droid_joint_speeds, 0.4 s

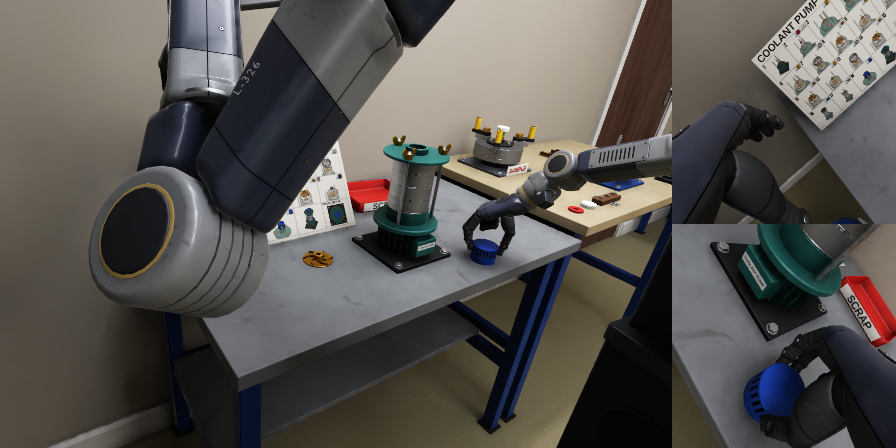R joints 88 47 -115 77 81 -34 -54, 418 -293 38, 0 0 -100, 76 64 0, 49, tips 15 15 124, 24 79 125, 5 79 125, -10 43 56, -22 42 51. L joints 92 41 -67 127 47 -94 8, 383 329 336, 0 0 -100, -100 0 0, 96, tips 15 12 123, 21 -106 124, 4 -106 125, -13 -107 122, -28 -104 102. Torso joints 708. Base. Camera -222 424 491, 80 -40 -43, -41 -91 8

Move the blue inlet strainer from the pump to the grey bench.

[-0.01, -0.01, 0.01, -0.02, 0.01, 0.00, -0.02, 0.64, 0.000, 0.000, 0.000, 0.000, 0.000, 0.000, 0.000, 0.000, 0.000, 0.000, 0.000, 0.000, 0.000, 0.000, 0.000, 0.00, 0.00, 0.00, 0.00, 0.00, 0.00, 0.00, 0.00, 0.000, 0.000, 0.000, 0.000, 0.000, 0.000, 0.000, 0.000, 0.000, 0.000, 0.000, 0.000, 0.000, 0.000, 0.000, 0.000, 0.000, 0.000, 0.000]
